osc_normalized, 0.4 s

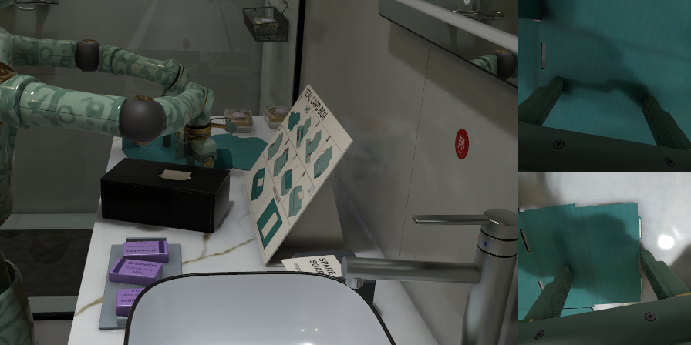R 574 -211 17, 8 7 -99, 8 -100 -6, 81. L 591 30 15, 1 0 -100, -3 -100 0, 95. Base. Camera -16 -1657 658, 43 82 -37, 89 -45 5

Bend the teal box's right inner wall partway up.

[0.004, 0.012, 0.039, 0.022, -0.368, -0.144, -0.45, 0.000, 0.000, 0.000, 0.000, 0.000, 0.000, -0.75, 0.000, 0.000, 0.000]
